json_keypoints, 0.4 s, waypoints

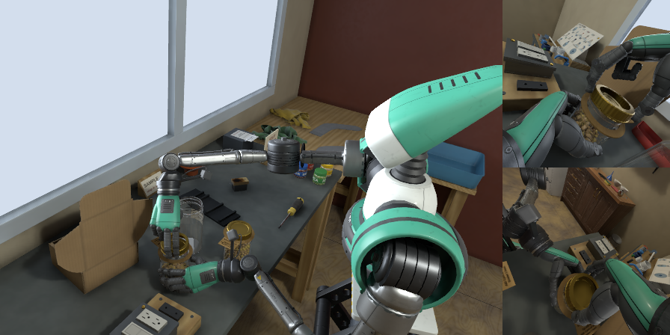R 550 32 137, -6 -10 -99, -26 96 -9, 73, tips 14 3 125, 24 90 126, 6 91 125, -10 43 56, -22 42 51. L 543 35 59, 80 -46 -38, -50 -87 1, 79, tips 15 -1 125, 21 -96 127, 4 -95 125, -13 -93 122, -28 -94 107. Base. Camera 232 819 862, 15 -86 -49, -97 -23 11
{"right": {"points": [557.3, 44.8, 255.8, 562.2, -12.3, 140.7, 537.9, 76.7, 132.7], "thumb": [14.2, 3.0, 124.8], "index": [23.7, 90.4, 125.6], "middle": [6.1, 90.8, 125.2], "ring": [-10.0, 43.1, 55.8], "little": [-22.0, 41.7, 50.7]}, "left": {"points": [447.0, 90.8, 104.7, 518.6, -7.7, 59.7, 567.8, 78.2, 59.0], "thumb": [15.2, -1.4, 125.1], "index": [21.0, -95.8, 126.8], "middle": [4.1, -94.9, 125.2], "ring": [-12.7, -92.7, 121.8], "little": [-27.5, -93.8, 107.1]}, "base": [0.0, 0.0, 0.000]}

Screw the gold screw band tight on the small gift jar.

{"right": {"points": [549.5, 32.5, 250.5, 559.2, -6.7, 131.0, 538.9, 68.6, 130.1], "thumb": [14.6, 19.9, 124.9], "index": [23.4, 82.4, 125.6], "middle": [6.6, 82.5, 124.4], "ring": [-10.1, 43.4, 55.7], "little": [-21.5, 41.8, 51.0]}, "left": {"points": [447.3, 91.6, 104.5, 522.0, -1.1, 59.8, 564.4, 71.8, 58.9], "thumb": [14.2, -44.4, 119.1], "index": [20.6, -77.4, 128.7], "middle": [3.8, -79.6, 124.2], "ring": [-12.7, -85.1, 121.4], "little": [-27.5, -94.0, 107.1]}, "base": [-0.1, 0.6, 0.000]}
